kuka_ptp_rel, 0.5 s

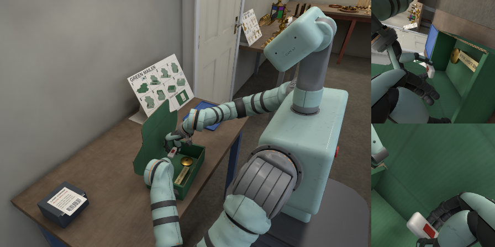R joints 56 23 -56 109 60 -115 104, 458 8 114, -1 0 -100, 99 16 -1, 21, tips 13 22 104, 18 56 105, 4 56 105. L joints 16 39 -16 130 73 -77 -21, 422 145 129, 50 -4 -87, -17 97 -14, 31, tips 12 -18 104, 17 -61 106, 4 -61 105. Torso joints 256. Base. Camera -1 616 804, 44 -68 -58, -84 -55 0

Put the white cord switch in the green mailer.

R: PTP_REL {A1 -0.19, A2 -7.29, A3 -7.76, A4 -10.75, A5 -10.56, A6 9.70, A7 -0.63}
R: GRIP(6.5)
L: PTP_REL {A1 0.09, A2 -0.01, A3 -0.03, A4 0.03, A5 -0.02, A6 -0.09, A7 0.13}
L: GRIP(31.0)
